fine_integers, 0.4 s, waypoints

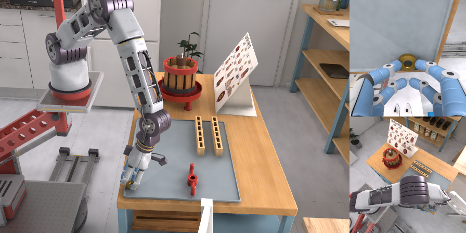R 525 -437 31, -34 -1 -94, 1 -100 1, 23, tips 18 -18 146, 18 21 146, -18 10 143, -18 -9 143. Base. Camera 646 -1349 859, 2 85 -53, 100 1 5
52492,-43705,3114,30859,115,-5382,2334,1815,-1808,14577,1842,2126,14604,-1842,957,14316,-1842,-894,14342,0,0,0

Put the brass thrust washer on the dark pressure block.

52423,-43644,2835,30849,104,-5450,4377,1809,-3093,14610,1842,3111,14651,-1842,3062,14617,-1842,-3053,14641,1,-6,1
